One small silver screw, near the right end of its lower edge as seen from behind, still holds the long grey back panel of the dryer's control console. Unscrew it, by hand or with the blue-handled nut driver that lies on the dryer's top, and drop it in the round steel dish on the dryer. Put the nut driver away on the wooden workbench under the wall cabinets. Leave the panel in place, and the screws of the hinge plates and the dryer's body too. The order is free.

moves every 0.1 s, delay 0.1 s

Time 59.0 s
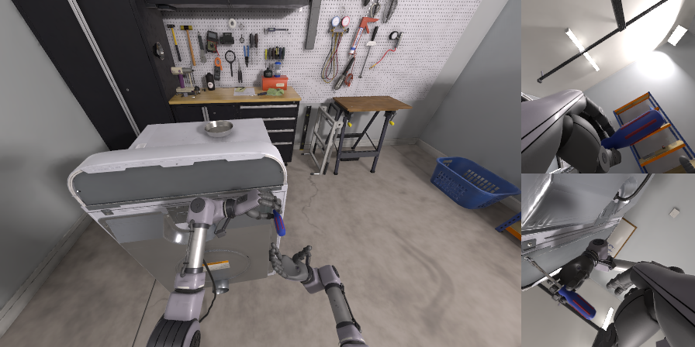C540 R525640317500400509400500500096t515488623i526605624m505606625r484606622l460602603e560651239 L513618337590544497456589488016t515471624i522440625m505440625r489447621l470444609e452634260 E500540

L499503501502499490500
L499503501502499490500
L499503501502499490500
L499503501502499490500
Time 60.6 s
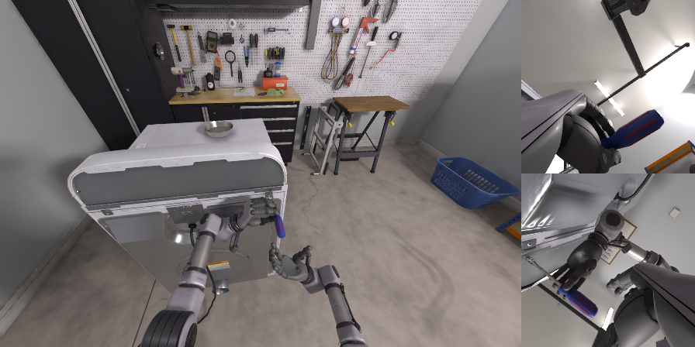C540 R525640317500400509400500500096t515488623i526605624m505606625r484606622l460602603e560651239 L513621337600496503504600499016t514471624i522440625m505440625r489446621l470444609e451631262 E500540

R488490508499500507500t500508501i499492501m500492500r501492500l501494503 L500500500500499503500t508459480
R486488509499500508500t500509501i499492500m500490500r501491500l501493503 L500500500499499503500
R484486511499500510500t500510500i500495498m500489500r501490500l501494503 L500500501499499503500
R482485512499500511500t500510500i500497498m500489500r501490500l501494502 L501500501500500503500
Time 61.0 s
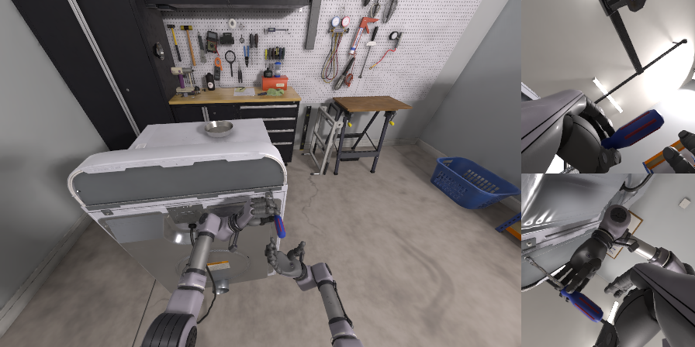C540 R521636320509401510400491499085t515496624i525595627m505598625r485598622l462596606e556649242 L513621337600500504500600499016t515471624i522440625m505440625r489446621l470444609e451632261 E500540

R483482512499500511500t500511500i500496499m500490500r501489500l502493502 L500500501500500503500
R486480511499500510500t500505500i500495500m500495500r500495500l502492502 L500500501499500503500
R493478509499500506500t500504500i500495500m500496500r500496500l501494501
R501476506499500503500t500502500i500495500
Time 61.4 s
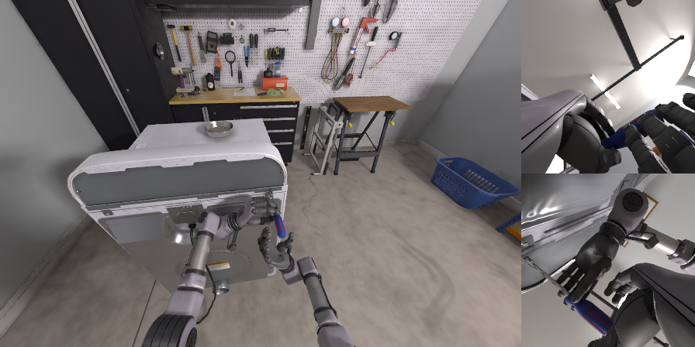C540 R515629325524404511403476500064t515508625i524589625m505585625r486585622l464587609e548645248 L513621337600505504495600499016t515471624i522440625m505440625r489446621l470444609e451633260 E500540

R506475504i500498500m500499500r500498500
R506476503t500513499i499493500m500496499
R506478503t500501500i500498500m500499500
R506480502
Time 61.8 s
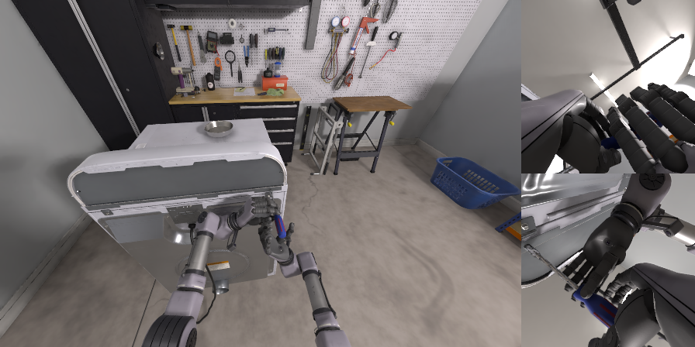C540 R516619327527404512404473500055t515513624i524584625m505583625r486583622l464583610e548647244 L513621338600505504495600499016t514471624i522440625m505440625r489446621l470444609e451633260 E500540

R505482502
R504485502
R504487502
R503489501
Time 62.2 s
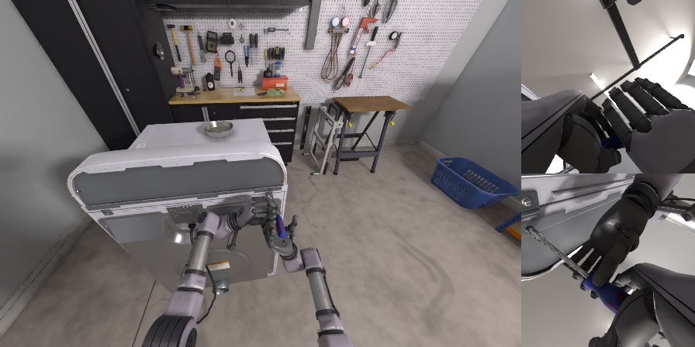C540 R518611328527404512404473500056t515511625i524583625m505582625r486583622l464583610e549648242 L513621338600505504495600499016t515471624i522440625m505440625r489446621l470444609e451633260 E500540

R503491501
R503492501
R502493501
R501495501
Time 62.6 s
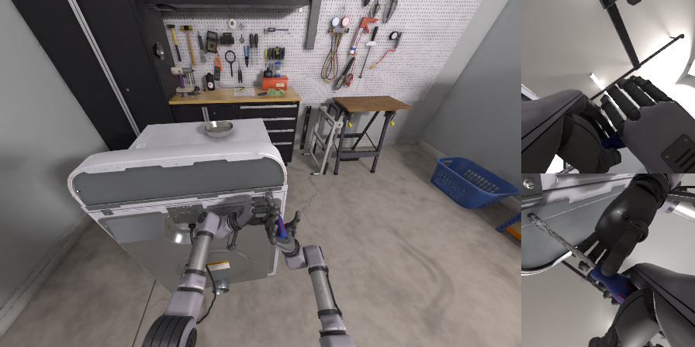C540 R519607328527404512404473500057t515511625i524583625m505582625r486583622l464583610e549649242 L513621338600505504495600499016t515471624i522440625m505440625r489446621l470444609e451633260 E500540

R501496500
hold
hold
R500500500
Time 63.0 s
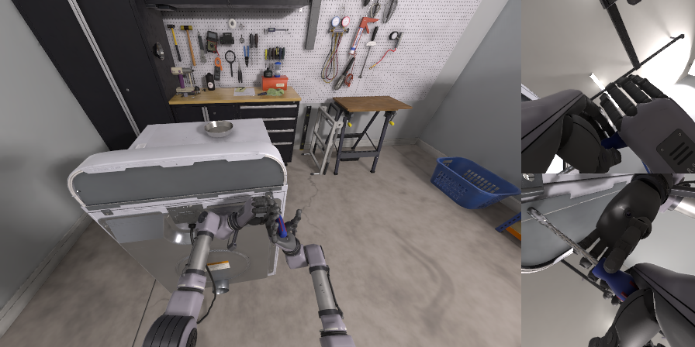C540 R520605328527404512404473500057t515511625i524583625m505582625r486583622l464583610e549649242 L513621338600505504495600499016t515471624i522440625m505440625r489446621l470444609e451633260 E500540

Ri499493500m500493500r501493500l501495500 Lt509459480i498527487r500504498
Ri499490501m500490502r501488501l503484501
Ri498482497m500482495r502482496l503484500
Ri498482496m500482494r501482495l503484499
Ri498482495m500483493r501483494l503484497
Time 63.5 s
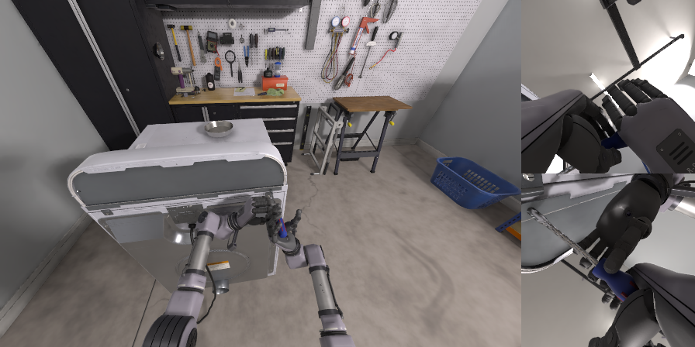C540 R520605329527404512404473500045t515511625i523571625m505571625r487571621l467570610e549649242 L513621338600505504495600499016t515471624i522440625m505440625r489446621l470444609e451633260 E500540

Ri499483493m500484491r501484492l503485496
Ri499484492m500485490r501485491l503485495
Ri499485491m500486489r501486490l503486494
Ri499486490m500488489r501487489l503487493
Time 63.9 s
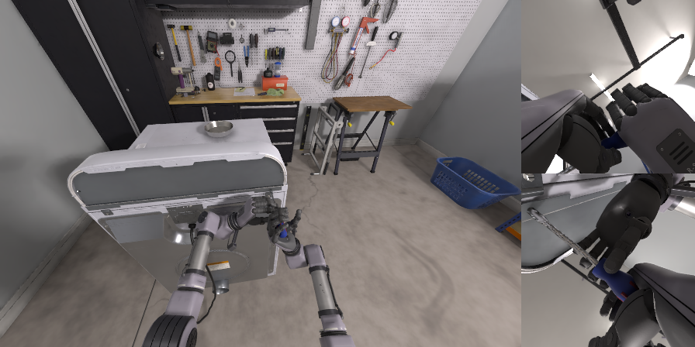C540 R520605329527404512404473500022t515511625i521548617m505548613r489548611l471550606e549649242 L513621338600505504495600499016t515471624i522440625m505440625r489446621l470444609e451633260 E500540

Ri499489490m500489488r501488488l502487491
Ri500493492m500490487r501490488l502488491
Ri500496494m500491487r501491487l502490490
Ri500498494m500494488r500492487l501494492
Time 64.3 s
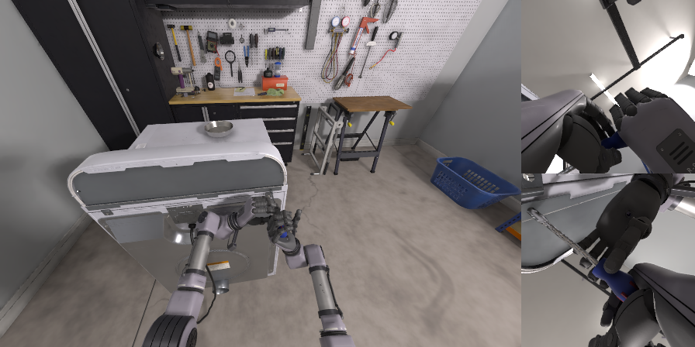C540 R520605329527404512404473500007t515511625i520532604m505533598r490532596l475533595e549649242 L513621338600505504495600499016t515471624i522440625m505440625r489446621l470444609e451633260 E500540

Ri500500496m500502495r500500494l499503499
Ri500499495m500500493r500497490l500499495
Ri500499495m500500493r500498491l501497493
Ri500499494m500499492r500498491l501496492
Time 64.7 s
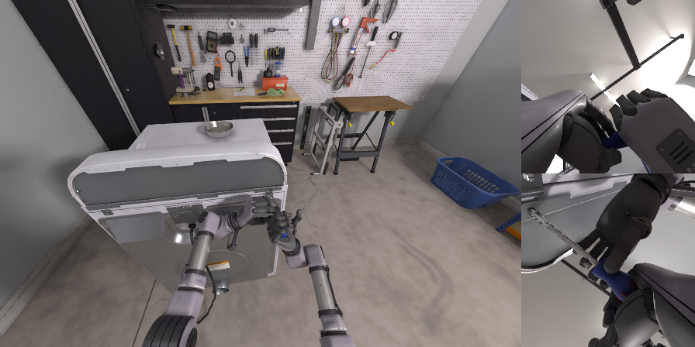C540 R520605329527404512404473500005t515511625i520531598m505530586r490527583l475529588e549649242 L513621338600505504495600499016t515471624i522440625m505440625r489446621l470444609e451633260 E500540

Ri500499495m500501494r500501494l500498494
Ri500500495m500502495r500502495l500499495
Ri500500495m500502495r500502495l500500495
Ri500500495m500503495r500503495l500500495
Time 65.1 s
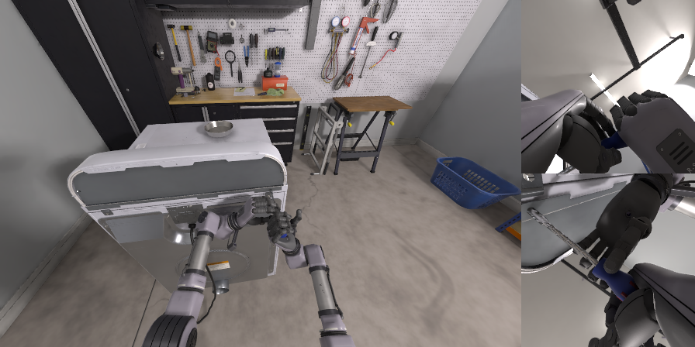C540 R520605329527404512404473500004t515511625i520529590m505530577r490526573l476525579e549649242 L513621338600505504495600499016t515471624i522440625m505440625r489446621l470444609e451633260 E500540

Ri500501495m500503496r500503496l500501495
Ri500501495m500503496r500503496l500501495
Ri500501495m500503496r500503496l500501496
Ri500501495m500503496r500503496l500501496
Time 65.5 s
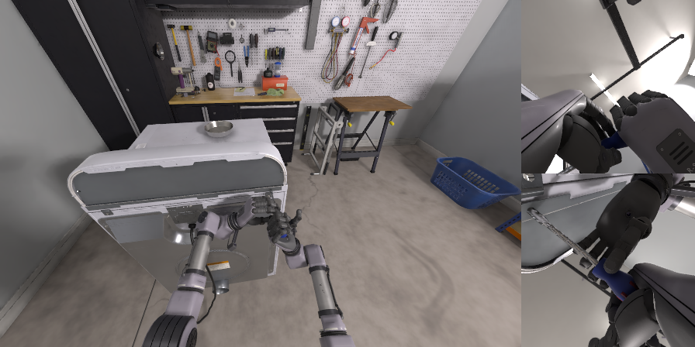C540 R520605329527404512404473500006t515511625i520530583m505534571r490530567l476526572e549649242 L513621338600505504495600499016t515471624i522440625m505440625r489446621l470444609e451633260 E500540

Ri500502495m500504496r500503496l500501496
Ri500502496m500504497r500504496l499502497
Ri500502496m500504497l500502496
Ri500502495m500504496r500504496l500502496
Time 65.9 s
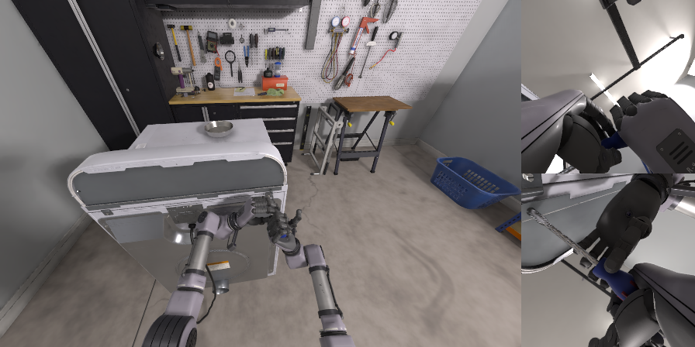C540 R520605329527404512404473500009t515511625i520532577m505538566r489533563l475527567e549649242 L513621338600505504495600499016t515471624i522440625m505440625r489446621l470444609e451633261 E500540

Ri500502496l500502496
Ri500503496m500503495r500503496l499502496
Ri500503496m500503495r500503495l499502496 Lt508458479m500512494r500503499
Ri500503496m500503494l499503496
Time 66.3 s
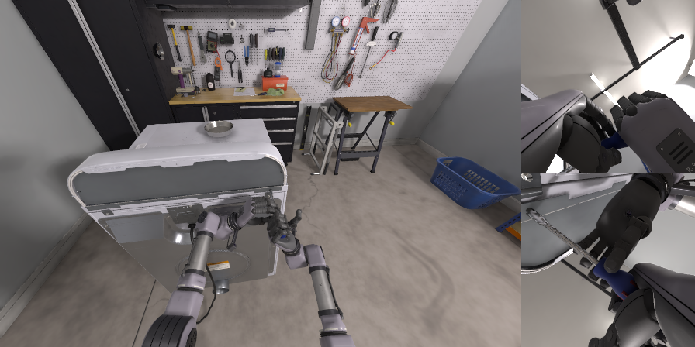C540 R520605329527405513404473499012t515511625i521536570m505539565r489534562l474530560e549649242 L513621337600505504495600499016t515471624i522440625m505440625r489446621l470444609e451633260 E500540

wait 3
Lt504477493i499514495m500506498r500502499
Lt500499500i500501500m500501500r500501500
Lt500501500i500499500m500499500r500499500l500499500
hold
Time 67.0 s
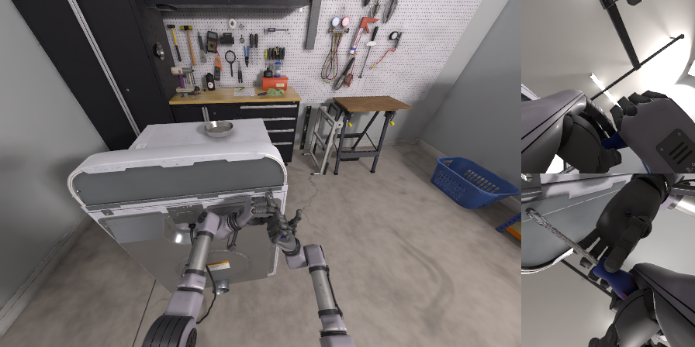C540 R520605329527405513404473499013t515511625i521538567m505539565r489534561l474533557e549649242 L513621337600505504495600499018t514472625i522439625m505439625r489446621l470444609e451633260 E500540

Lt500500499i500499499m500499499r500498500l500498500
Li500499500m500499500l500498500
Lt501504500i500496500m500495500r500495500l499495500
Lt501507500i501491500m500491500r499488500l498493500
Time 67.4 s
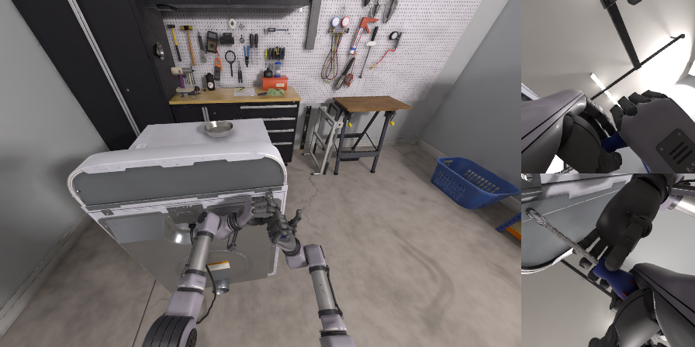C540 R520605329527404512404473499013t515511625i521538567m505539565r489534561l474533557e549649242 L513621338600505504495600498022t514474624i522437625m505437625r488444621l470442609e451633260 E500540

Lt500507500i501489500m500489500l498488500
Lt500507500i501490500m500490500r499486500l498489501
Lt500504500i500495500m500495500r499489500l498489500
Lt500502500
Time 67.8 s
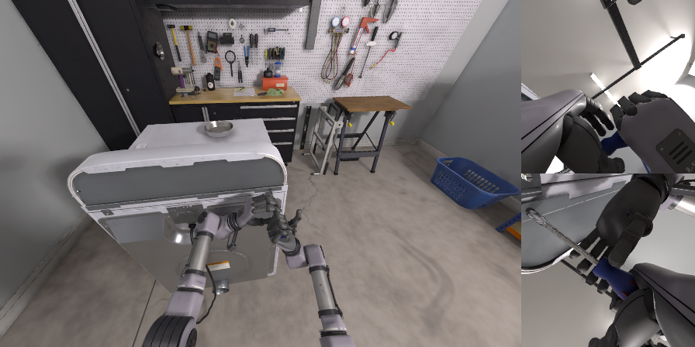C540 R520605329527404512404473499013t515511625i521538567m505539565r489534561l474533557e549649242 L513621338600505504495600498042t515482624i523424625m505425625r487428621l467428610e451633260 E500540

hold
hold
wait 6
L500500501501499500500
L500500504501498500500
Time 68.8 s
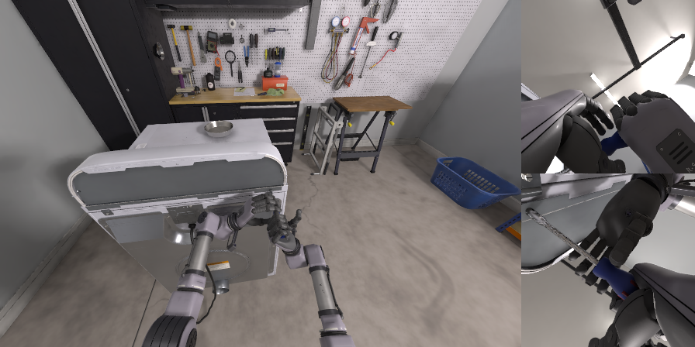C540 R520605329527404512404473499013t515511625i521538567m505539565r489534561l474533557e549649242 L513621338600505504495600499044t515483624i523424625m505424625r487423621l466423609e451633260 E500540

L499500507500497500500
L499500509500496500500
L499500510500495499500
L499500512500495499500
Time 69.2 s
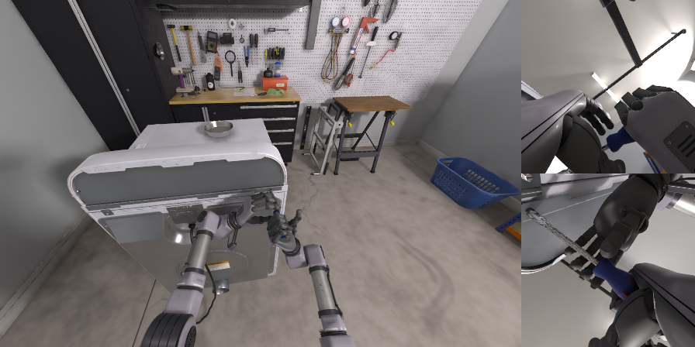C540 R520605329527405513404473499013t515511625i521538567m505539565r489534561l474533557e549649242 L513621341599505509495600499044t515483624i523424625m505424625r487423621l466423609e450632261 E500540

L499500513501495499500
L499500512501495500500
L499500510500496500500
L500500507500497500500
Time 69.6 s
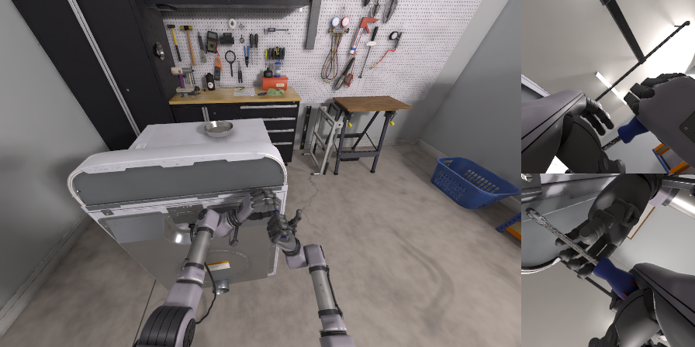C540 R520605329527405513404473499013t515511625i521538567m505539565r489534561l474533557e549649242 L512621346599504516496600500044t515483624i523424625m505424625r487423621l466423609e450629264 E500540

L500500505500498500500
hold
hold
hold
Lt500496500i500503500m500503500r500503500l501503500
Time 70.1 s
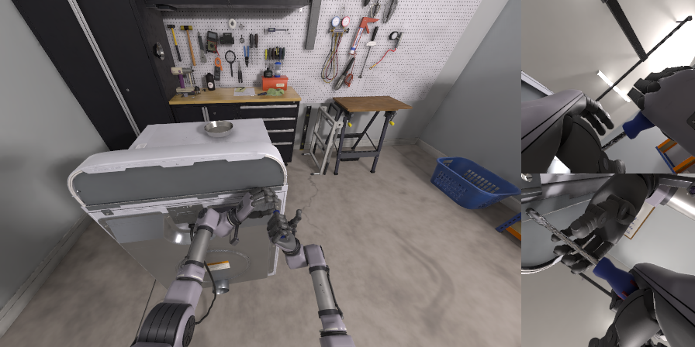C540 R520605329527405513404473499013t515511625i521538567m505539565r489534561l474533557e549649242 L512621348598504518496600499044t515483624i523424625m505424625r487423621l466423609e450627265 E500540

Lt500495500i500504500m500504500r500505500l501505500
Lt500495500i500504500m500504500
Lt500496500i500504500m500504500r500504500l501505500
Lt500497500i500504500m500504500r500504500l501505500
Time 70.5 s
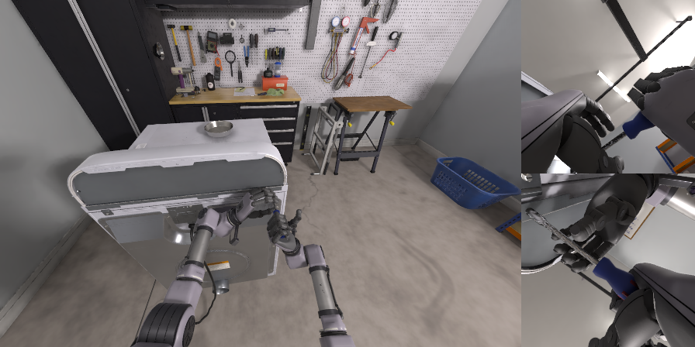C540 R520605329527404512404473499013t515511625i521538567m505539565r489534561l474533557e549649242 L512621348598504518496600499035t515478624i523428625m505428625r487428621l467428609e450628265 E500540

Lt500497500i500504500m500504500r500504500l501505500
Lt500497500i500504500m500504500r500504500l501505500
Lt500496500i500504500m500504500r500504500l501505500
Lt500496500i500504500m500504500r500504500l501505500
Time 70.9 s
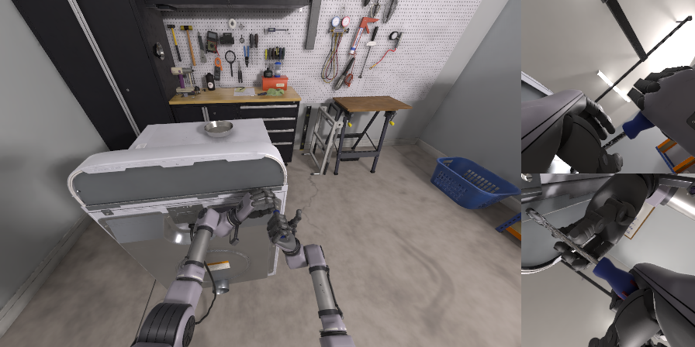C540 R520605329527405512404473499013t515511625i521538567m505539565r489534561l474533557e549649242 L512621348598504518496600499026t515475624i522433625m505433625r487433621l468435609e450628265 E500540

Lt500496500i500504500m500504500r500504500l501505500
Lt500496500i500504500m500504500r500504500l501505500
Lt500496500i500504500m500504500r500504500l501505500
Lt500496500i500504500m500504500r500504500l501505500
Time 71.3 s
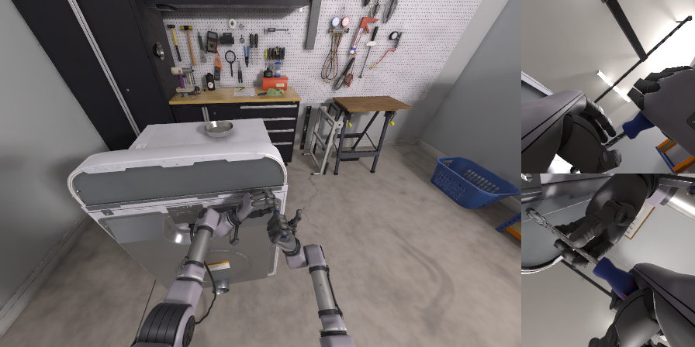C540 R520605329527405512404473499013t515511625i521538567m505539565r489534561l474533557e549649242 L512621348598504518496600499016t515470624i522438625m505438625r488438621l469441609e450628265 E500540

Lt500496500i500504500m500504500r500504500l501506500
Lt500496500i500505500m500504500r500504500
Lt500496500i500505500m500504500r500504500
Lt500496500i500505500m500504500r500504500
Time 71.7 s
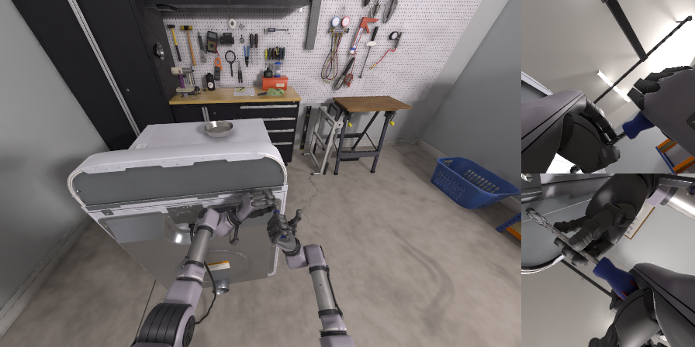C540 R520605329527404512404473499013t515511625i521538567m505539565r489534561l474533557e549649242 L512621348598504518496600499006t515465624i521444625m505444625r488443621l471447610e450628265 E500540

Lt500496500i500505500m500504500r500504500
Lt501493498i500504499m500501500r500501500l500501500
Lt503476490i499512495m500505497r500503499
Lt505462479i498519490m500510494r500506497l500501500
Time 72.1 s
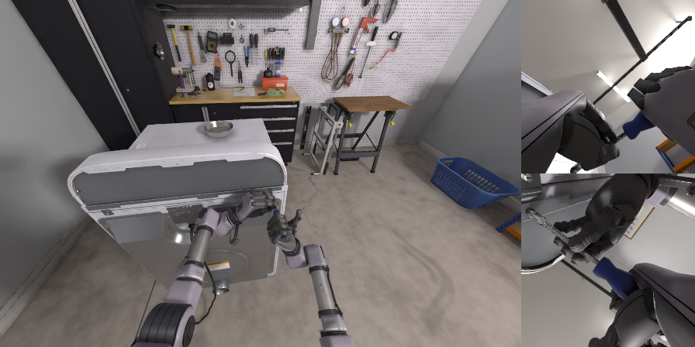C540 R520605329527404512404473499013t515511625i521538567m505539565r489534561l474533557e549649242 L512621348598504518496600499001t515463624i521447626m505446626r489445622l471448610e450628265 E500540

Lt506459475i498521488m500511493r501507497
Li498522488m500512494r501508497l500501500
Lt508463477m500510495r501508497l500504499
Lt508464478l500504499
